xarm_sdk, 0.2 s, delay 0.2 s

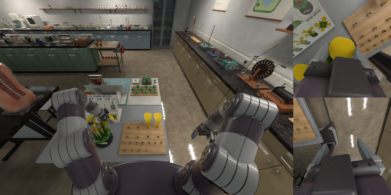R 315 -375 229, 0 0 -100, 0 -100 0, 94. L 477 310 204, 21 -21 -96, -70 -71 0, 77. Base. Camera 24 0 902, 71 0 -70, 0 -100 0
right.set_servo_cartesian([315.4, -374.5, 229.5, -180.0, 0.1, 0.0])
right.set_gripper_position(850)
left.set_servo_cartesian([476.9, 310.0, 204.1, 180.0, -17.1, -44.5])
left.set_gripper_position(695)
base.move(0.0, 0.0, 0.0)

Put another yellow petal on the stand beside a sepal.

right.set_servo_cartesian([315.6, -374.4, 229.4, -180.0, 0.1, 0.0])
left.set_servo_cartesian([477.1, 310.0, 208.3, 179.9, -17.1, -44.5])
left.set_gripper_position(794)
